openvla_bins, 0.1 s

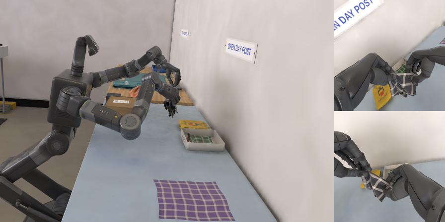R 26 -74 1738, 2 43 90, 98 18 -11, 24, tips 15 26 124, 21 65 125, 4 65 125, -13 66 121, -28 67 109. L 44 -152 1771, 11 99 10, -97 9 23, 0, tips 16 -38 125, 22 -51 126, 4 -48 126, -13 -47 121, -28 -49 109. Base. Camera 674, 10 -96 -28

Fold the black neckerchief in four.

128 128 128 128 128 128 44 128 129 128 128 127 128 128 127 128 128 127 128 128 127 128 128 128 128 128 128 128 0 128 128 128 128 128 128 128 128 128 128 128 128 128 128 128 128 128 128
